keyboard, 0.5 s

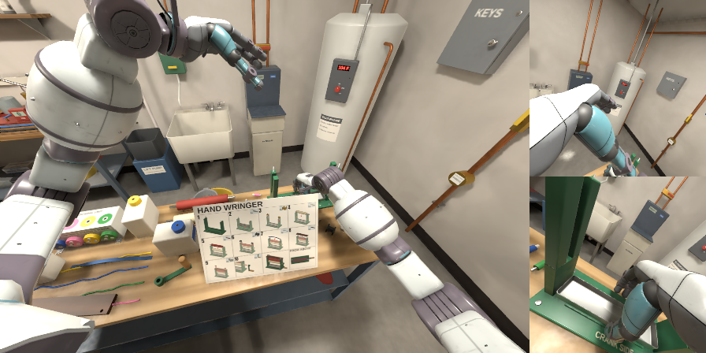R 179 669 571, -3 100 3, -22 -4 98, 68, tips 21 14 153, 34 102 155, 9 102 154. L -17 106 483, 81 59 6, -3 15 -99, 119, tips 21 14 152, 30 -130 154, 6 -130 154. Base. Camera 728, 0 69 72, 100 0 0

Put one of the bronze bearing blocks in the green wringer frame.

R> d1 r35 s1
